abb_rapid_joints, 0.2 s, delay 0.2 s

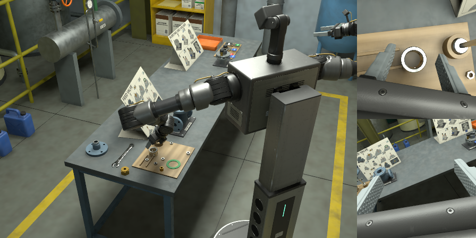R joints 91 125 -62 123 -35 38 -82, 333 -521 1394, 82 49 -29, 50 -87 -4, 110. L joints 49 65 -91 118 -36 -60 -42, 434 421 885, 50 21 -84, 39 -92 0, 63. Torso joints 869. Base. Camera -1101 979 2118, 76 -35 -55, -42 -91 0
T_ROB_R: MoveAbsJ [90.7,124.7,-62.4,122.8,-34.7,38.1,-82.0], vmax, fine, tool0;
T_ROB_R: g_MoveTo 110.0;
T_ROB_L: MoveAbsJ [49.0,65.5,-91.1,117.7,-35.6,-59.7,-41.8], vmax, fine, tool0;
T_ROB_L: g_MoveTo 63.1;
Set_torso [869.2];
Set_base [0.0,0.0,0.0];

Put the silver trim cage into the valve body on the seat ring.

T_ROB_R: MoveAbsJ [90.7,124.7,-62.3,122.8,-34.7,38.0,-81.9], vmax, fine, tool0;
T_ROB_L: MoveAbsJ [46.3,64.0,-92.5,114.1,-27.0,-59.4,-48.4], vmax, fine, tool0;
